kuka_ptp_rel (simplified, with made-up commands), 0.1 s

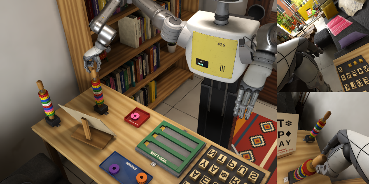R joints 90 132 -102 125 -116 60 -108, 365 -595 1108, 1 0 -100, 64 -77 0, 14, tips 15 29 134, 16 73 136, 7 47 80, -11 43 71. L joints 76 78 -28 118 -94 102 -125, 499 246 1339, 0 0 -100, -100 0 0, 104, tips 9 10 133, 25 -112 135, 6 -113 135, -11 -113 131. Torso joints 812. Base. Camera 1267 375 1990, -62 -46 -63, -55 83 -7

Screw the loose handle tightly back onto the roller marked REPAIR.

R: PTP_REL {A1 -0.18, A2 -2.43, A3 0.83, A4 0.18, A5 -0.62, A6 5.93, A7 8.65}
R: GRIP(0.0)
R: SET_thumb({thumb_x 0.6, thumb_y 5.9, thumb_z -1.5})
R: SET_index({index_x 0.7, index_y -6.6, index_z -2.0})
R: SET_middle({middle_x 0.0, middle_y 0.0, middle_z -2.0})
R: SET_ring({ring_x 0.0, ring_y 0.2, ring_z -1.8})
